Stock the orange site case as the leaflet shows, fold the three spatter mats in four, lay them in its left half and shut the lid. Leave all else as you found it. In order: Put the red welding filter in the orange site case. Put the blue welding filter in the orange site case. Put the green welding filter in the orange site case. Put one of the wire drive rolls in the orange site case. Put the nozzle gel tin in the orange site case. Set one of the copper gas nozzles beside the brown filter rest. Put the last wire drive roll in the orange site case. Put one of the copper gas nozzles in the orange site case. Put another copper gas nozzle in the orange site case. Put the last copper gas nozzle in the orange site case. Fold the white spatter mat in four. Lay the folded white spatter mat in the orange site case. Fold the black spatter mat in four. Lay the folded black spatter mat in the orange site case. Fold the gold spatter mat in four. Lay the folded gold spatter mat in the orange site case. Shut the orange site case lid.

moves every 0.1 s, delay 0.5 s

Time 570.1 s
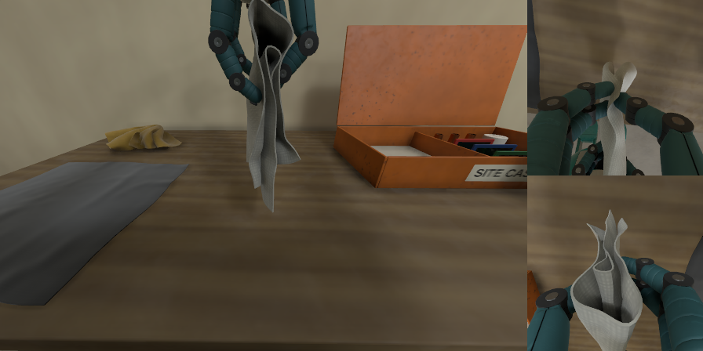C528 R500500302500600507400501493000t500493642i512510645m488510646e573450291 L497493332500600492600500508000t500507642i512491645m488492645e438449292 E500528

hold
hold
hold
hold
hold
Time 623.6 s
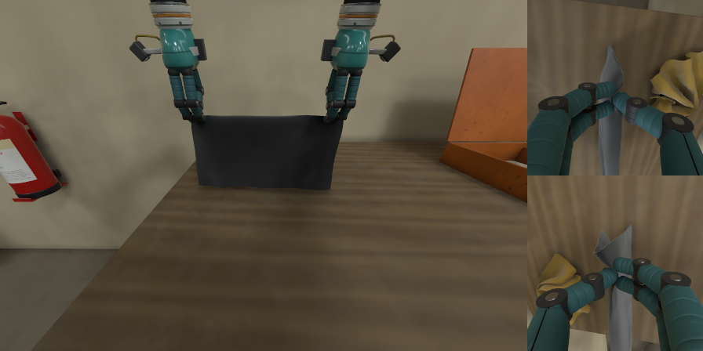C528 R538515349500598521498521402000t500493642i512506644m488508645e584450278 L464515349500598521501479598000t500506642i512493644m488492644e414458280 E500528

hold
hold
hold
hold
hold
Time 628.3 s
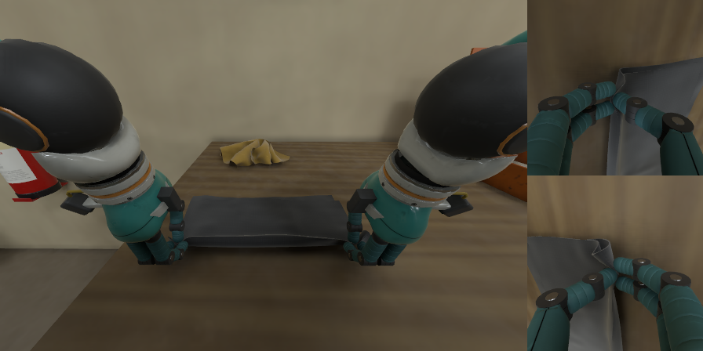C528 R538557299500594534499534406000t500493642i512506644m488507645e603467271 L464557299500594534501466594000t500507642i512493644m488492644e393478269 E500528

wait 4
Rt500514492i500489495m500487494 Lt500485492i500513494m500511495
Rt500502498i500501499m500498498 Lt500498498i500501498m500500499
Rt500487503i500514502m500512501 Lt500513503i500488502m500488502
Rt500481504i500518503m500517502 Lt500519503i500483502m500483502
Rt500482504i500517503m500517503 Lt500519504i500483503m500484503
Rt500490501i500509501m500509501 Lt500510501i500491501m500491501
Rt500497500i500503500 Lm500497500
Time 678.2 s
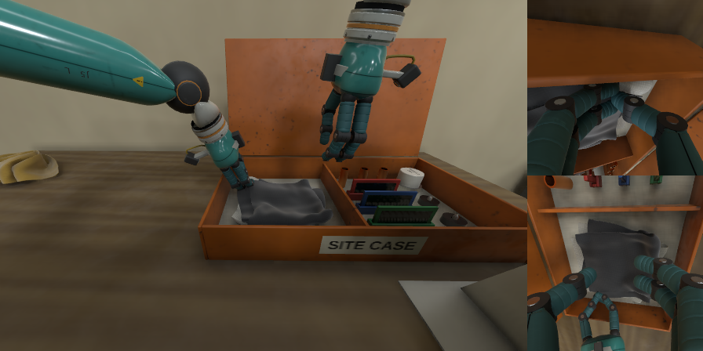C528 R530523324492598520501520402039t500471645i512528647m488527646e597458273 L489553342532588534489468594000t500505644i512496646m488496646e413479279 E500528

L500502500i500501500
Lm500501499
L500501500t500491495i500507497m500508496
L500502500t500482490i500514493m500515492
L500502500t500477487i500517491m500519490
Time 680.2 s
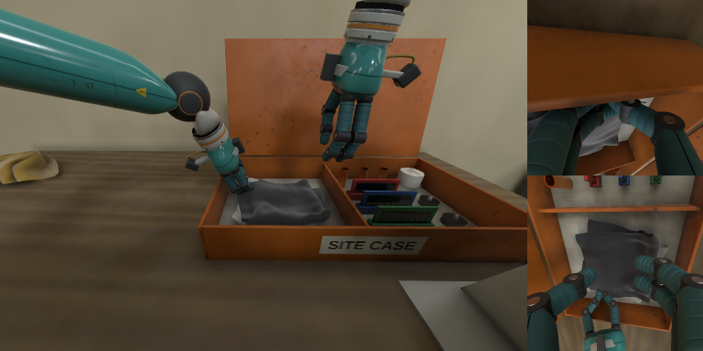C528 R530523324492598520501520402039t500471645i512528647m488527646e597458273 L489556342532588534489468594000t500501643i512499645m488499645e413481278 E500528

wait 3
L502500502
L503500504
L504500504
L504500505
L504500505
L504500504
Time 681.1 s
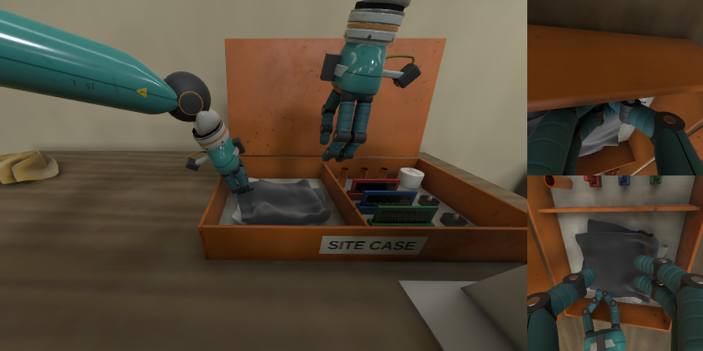C528 R530523324492598520501520402039t500471645i512528647m488527646e597458273 L489556342532588534489468594000t500501643i512499644m488499645e413481278 E500528

L504500504
L504500504
L503501504
L504501504
L504500504
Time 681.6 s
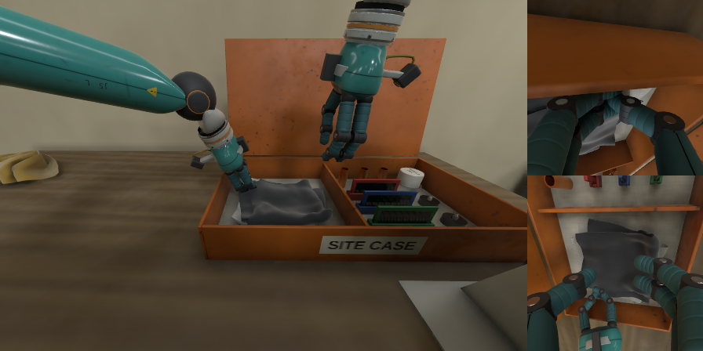C528 R530523324492598520501520402039t500471645i512528647m488527646e597458273 L491556344532588534489468594000t500501643i512499644m488499645e416482279 E500528

L504499505
L504500504
L504501504
L504500504
hold
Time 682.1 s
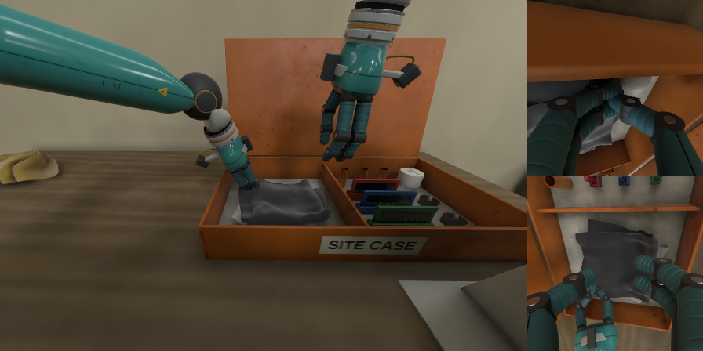C528 R530523324492598520501520402039t500471645i512528647m488527646e597458273 L493556346532588534489468594000t500501643i512499644m488499645e419482280 E500528

L501500501
hold
hold
L499495499
L498491498499500500500
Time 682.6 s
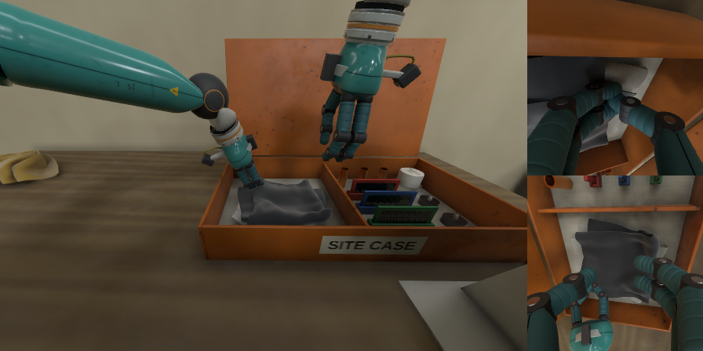C528 R530523324492598520501520402039t500471645i512528647m488527646e597458273 L496556349532588534489468594000t500501643i512499644m488499645e423483281 E500528

L496490497497501500500
L495493495495501500500
L494496495493502500500
L494498494492503500500
L495500494491503500500
L495500494491503501500
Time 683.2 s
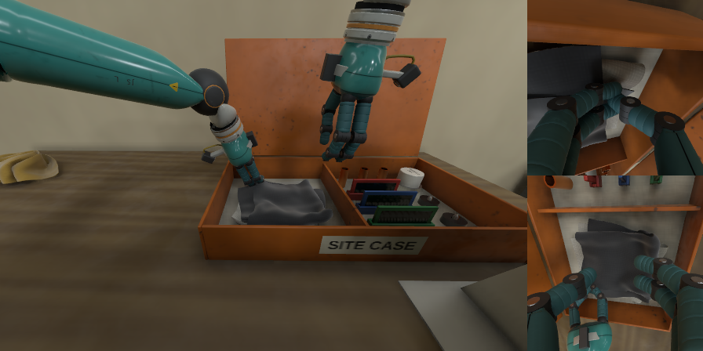C528 R530523324492598520501520402039t500471645i512528647m488527646e597458273 L496554349532588534489468594000t500501643i512499644m488499645e422482281 E500528

L495501493492503501500m500516491
L495500494492503500500t500486492i500511494m500512493
L495501495493502500500t500493495i500506497m500507496
L496503496494502500500t500499499i500501500m500502499
L498505497t500503501i500497501m500498501
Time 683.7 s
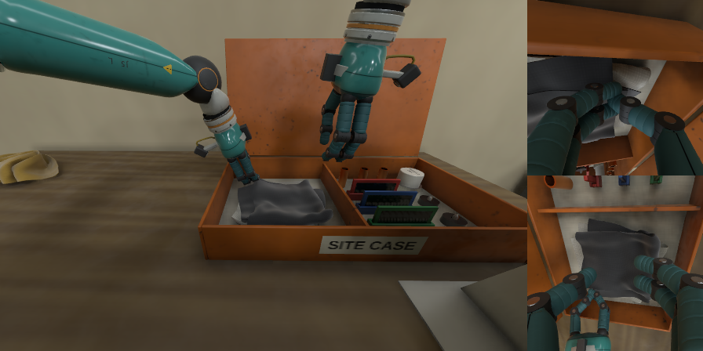C528 R530523324492598520501520402039t500471645i512528647m488527646e597458273 L492552345533592521493480598000t500501643i512499644m488499645e422481281 E500528

L500506499t500503501
L499504500
hold
Lt500497498i500502499m500503498
Lt500487493i500510495m500511494
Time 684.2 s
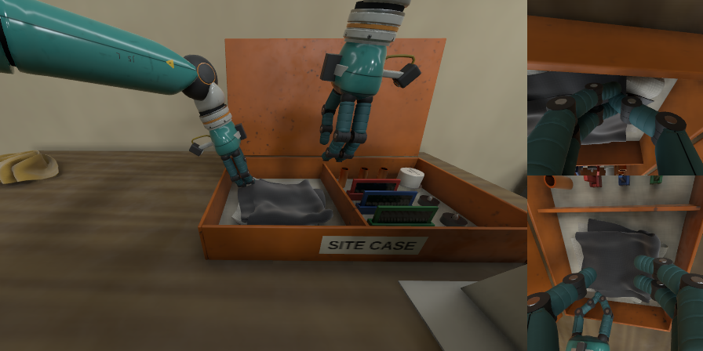C528 R530523324492598520501520402039t500471645i512528647m488527646e597458273 L490553342533594506498494600000t500503643i512498645m488498645e424482281 E500528

Lt500479487i500517491m500518490
L500501500
hold
L500501500t500485490i500513493m500513492
L500502500t500491494i500508496m500508495
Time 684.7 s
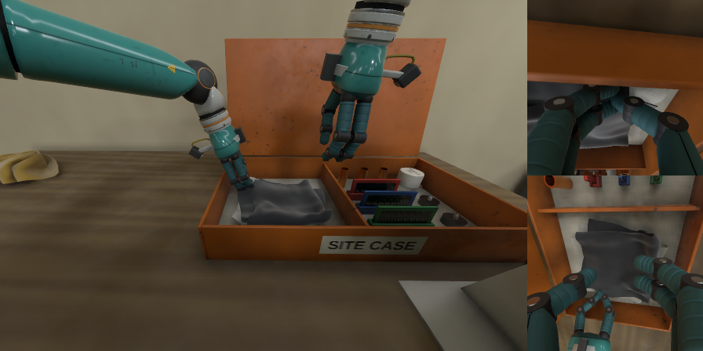C528 R530523324492598520501520402039t500471645i512528647m488527646e597458273 L490554342533594505498495600000t500504643i512496645m488498646e424483281 E500528

Lt500497498i500503499m500503498
L500502500t500496498m500504498
Lt500486492i500511494m500512494
L500501500t500481488i500516491m500517491
L500501500
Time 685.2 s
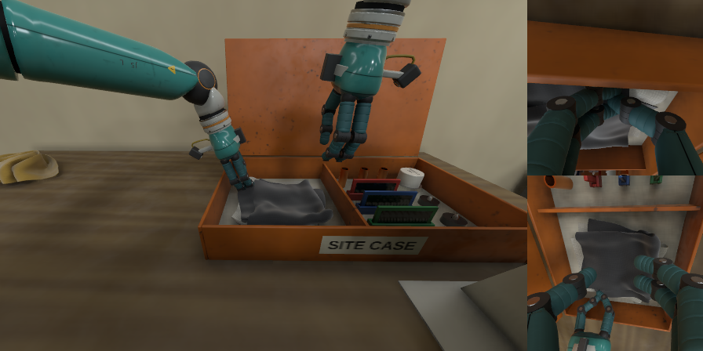C528 R530523324492598520501520402039t500471645i512528647m488527646e597458273 L490555342533594505498495600000t500501642i512498644m488499645e424483281 E500528

L500502500
L501502500t500482489
L501502500
L500500500
Lm500516491
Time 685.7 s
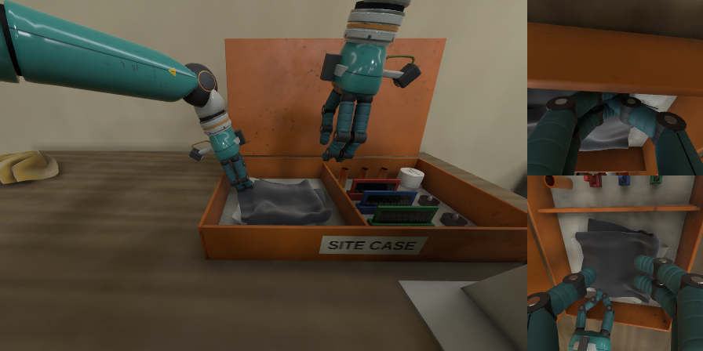C528 R530523324492598520501520402039t500471645i512528647m488527646e597458273 L489555342533594505498495600000t500500642i512499644m488500644e425483281 E500528

hold
hold
hold
hold
hold
L500501501
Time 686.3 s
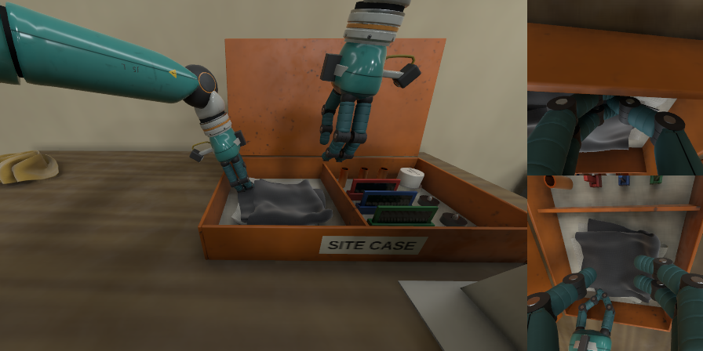C528 R530523324492598520501520402039t500471645i512528647m488527646e597458273 L490556342533594505498495600000t500500642i512499644m488500645e425484281 E500528

L502501502
L503501503
L504500505
L504500505
L503500505
L503500504
L503500505
L503500505
hold
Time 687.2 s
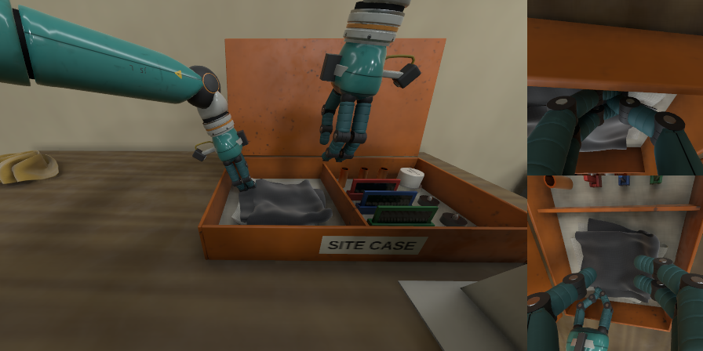C528 R530523324492598520501520402039t500471645i512528647m488527646e597458273 L491556343533594505498495600000t500500642i512499644m488500645e427484281 E500528

L501500501
hold
hold
L500500499
L499500497
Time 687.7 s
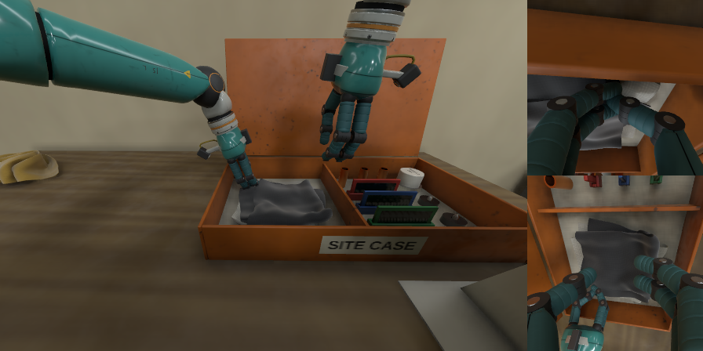C528 R530523324492598520501520402039t500471645i512528647m488527646e597458273 L492556346533594505498495600000t500500642i512499644m488500645e432484282 E500528

L498501495
L498501496
hold
L500501500
hold
hold
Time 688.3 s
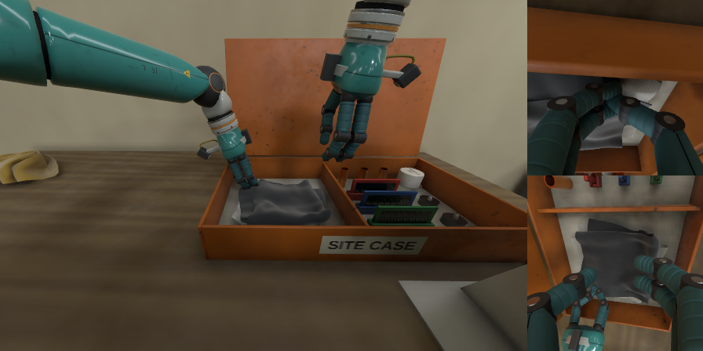C528 R530523324492598520501520402039t500471645i512528647m488527646e597458273 L492556345533594506498495600000t500500642i512499644m488500645e431484282 E500528

L500501500
hold
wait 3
L501501502
L503501504
L503500504
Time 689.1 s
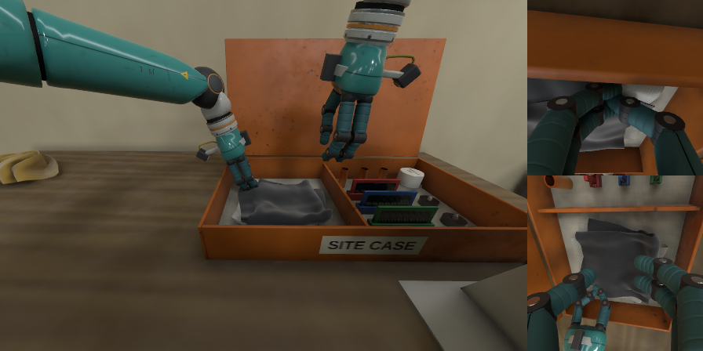C528 R530523324492598520501520402039t500471645i512528647m488527646e597458273 L492556344533594505498495600000t500500642i512499644m488500645e430485282 E500528

L503500504
L503500504
L503500504
L503499504
L503500504
L503500504
L502500503
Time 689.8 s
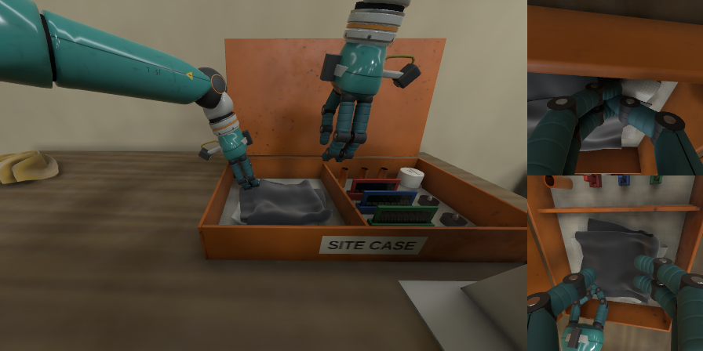C528 R530523324492598520501520402039t500471645i512528647m488527646e597458273 L493557346533594505498495600000t500500642i512499644m488500645e433485282 E500528

hold
hold
L500501500
hold
hold
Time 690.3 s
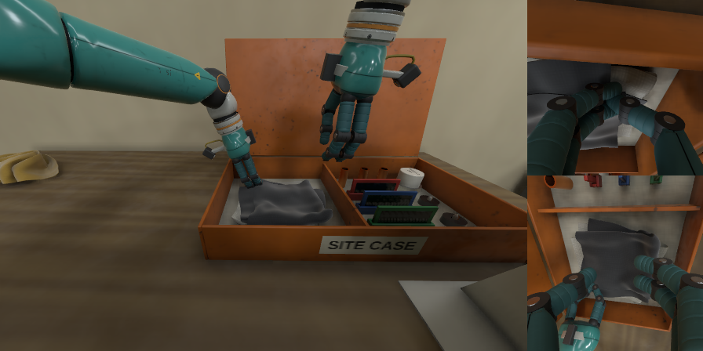C528 R530523324492598520501520402039t500471645i512528647m488527646e597458273 L495557348533594505498495600000t500500642i512499644m488500645e437485282 E500528

L500496499t500485491i500513493m500514493
L498491497t500495497i500505497m500505497
L495488494499501500500t500510502i500492501m500491501
L493490490498501500500t500510503i500492502m500491501
L492493486497501500500t500516504i500486502m500485502
L491497483497501501500t500509503i500493502m500493502
L492501485497501501500t500510501i500490501m500490501
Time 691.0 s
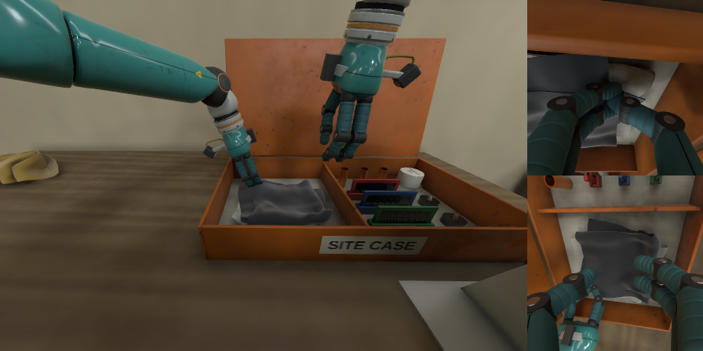C528 R530523324492598520501520402039t500471645i512528647m488527646e597458273 L495556348533594505498495600000t500500642i512499644m488499645e438485282 E500528

L494503489498501500500i500494500m500494500
L497505495
L499506499499501500500
L500504500
hold
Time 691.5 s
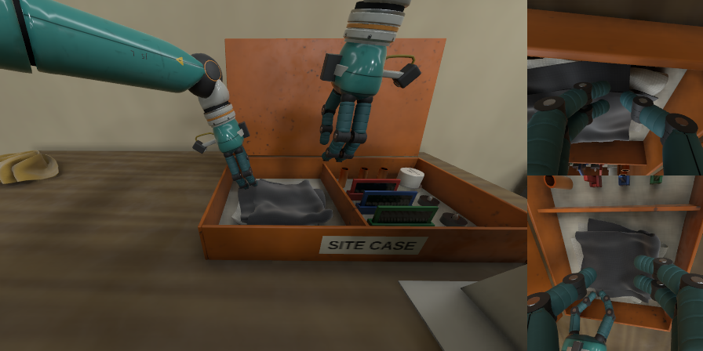C528 R530523324492598520501520402039t500471645i512528647m488527646e597458273 L491552341532595502500498600011t500515646i512487647m488486647e428482282 E500528

hold
hold
L500501500
L500502500
L500502500
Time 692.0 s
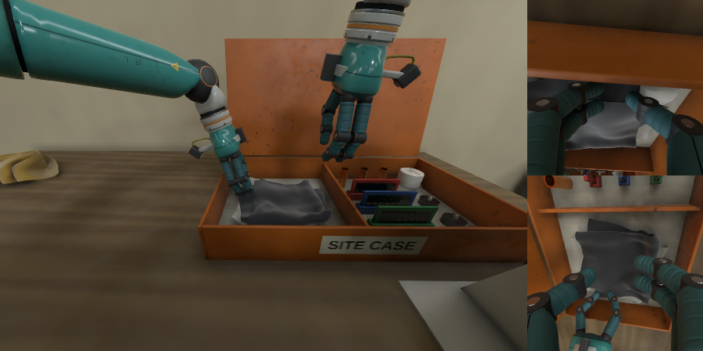C528 R530523324492598520501520402039t500471645i512528647m488527646e597458273 L490554339532595499501501600022t500520646i512481647m488481647e426483281 E500528

L500502500
hold
L500501500
L500501500
L500502500
L500502500
hold
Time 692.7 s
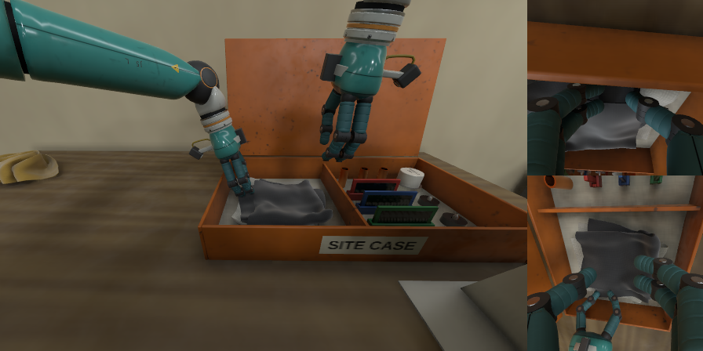C528 R530523324492598520501520402039t500471645i512528647m488527646e597458273 L490555339532595499501501600022t500520646i512481647m488481647e426483281 E500528

L500501500
L500502500
hold
L500501500
L500501500
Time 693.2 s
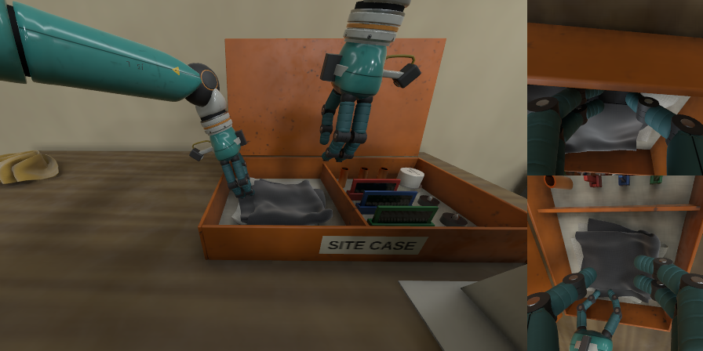C528 R530523324492598520501520402039t500471645i512528647m488527646e597458273 L490556339532595499501501600022t500520646i512481647m488481647e426484281 E500528

L500502500
L500502500
hold
L500502500
L500500500
hold
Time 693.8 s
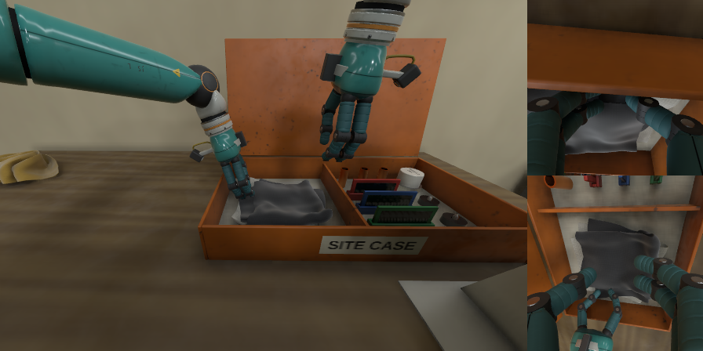C528 R530523324492598520501520402039t500471645i512528647m488527646e597458273 L490556339532595499501501600022t500520646i512481646m488481647e426484281 E500528

Lt500501500i500499500
hold
hold
hold
hold
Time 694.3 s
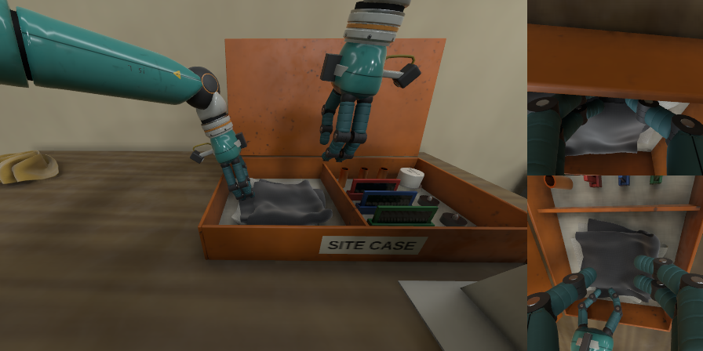C528 R530523324492598520501520402039t500471645i512528647m488527646e597458273 L490557339532595499501501600022t500520645i512481646m488481647e427484281 E500528

L500501500
L501501502
L502501504
L503500504
L503501504t500502501
L503500504
L503500504t500501500
L503500504i500501500
L503500504t500499500
L503500505t500499500
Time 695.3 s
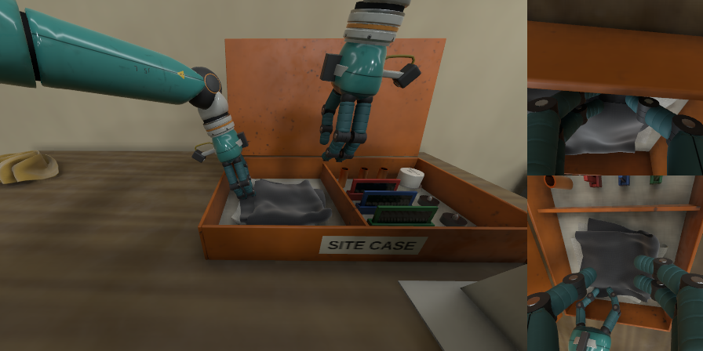C528 R530523324492598520501520402039t500471645i512528647m488527646e597458273 L491557340532595499501501600022t500520645i512480646m488481647e428485281 E500528

L503500504
L502500502
hold
hold
L501500502
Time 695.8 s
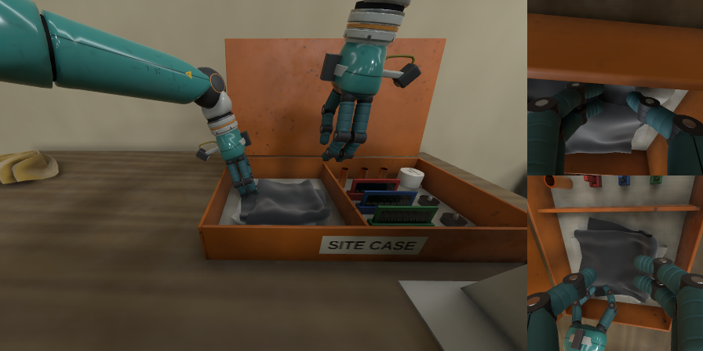C528 R530523324492598520501520402039t500471645i512528647m488527646e597458273 L492557343532595499501501600023t500521646i512481646m488481647e433485282 E500528

L503501503
L504500503
L504500503
L503500503
L502501502
hold
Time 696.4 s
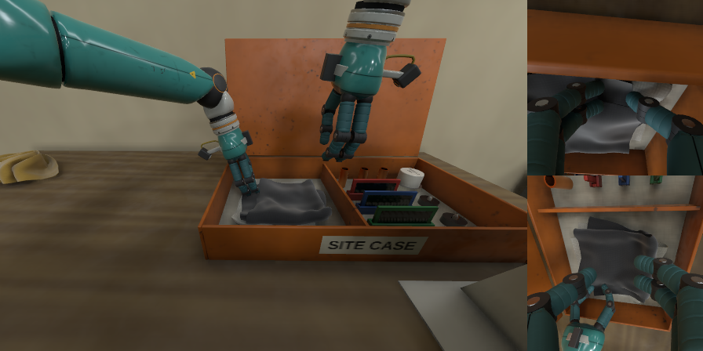C528 R530523324492598520501520402039t500471645i512528647m488527646e597458273 L493557343532595499501501600023t500520646i512481646m488481647e435485282 E500528

L501500501
L500496500
L500493500
L499495500
hold
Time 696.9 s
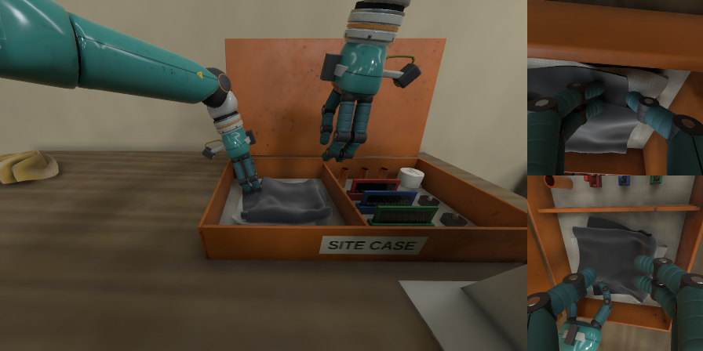C528 R530523324492598520501520402039t500471645i512528647m488527646e597458273 L495557345532595499501501600023t500520646i512481646m488481647e439485282 E500528

hold
hold
hold
hold
L500493499
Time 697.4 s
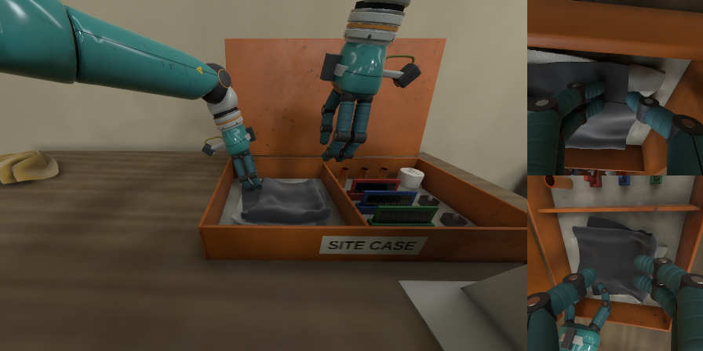C528 R530523324492598520501520402039t500471645i512528647m488527646e597458273 L495555345532595499501501600022t500520646i512481646m488481647e439484282 E500528

L501484498t500501500i500498500m500499500
L500476495501499501500
L500471491502499502500t500504500i500496500m500496500
L500470486503499504500
L500472482504499505500t500504500i500497500m500496500
L500473479505499506500t500505500i500495500m500495500
L500474478506499507500i500496500
